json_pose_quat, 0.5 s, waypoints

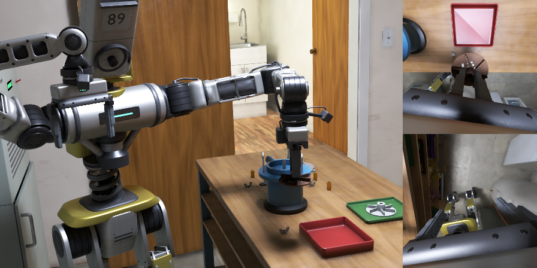R 295 -171 1224, 0 0 -100, 0 -100 0, 110. L 452 308 1067, 0 0 -100, 82 -58 0, 20. Base. Camera 1349 -557 1497, -81 53 -25, 56 83 -6
{"right": {"position": [0.295, -0.171, 1.224], "rotation": [0.000, -1.000, 0.000, 0.000], "gripper": 0.110}, "left": {"position": [0.452, 0.308, 1.067], "rotation": [0.000, -0.888, -0.460, 0.000], "gripper": 0.020}, "base": [0.000, 0.000, 0.000]}

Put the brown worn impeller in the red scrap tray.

{"left": {"position": [0.482, 0.385, 0.944], "rotation": [0.000, -0.888, -0.460, -0.002], "gripper": 0.000}}
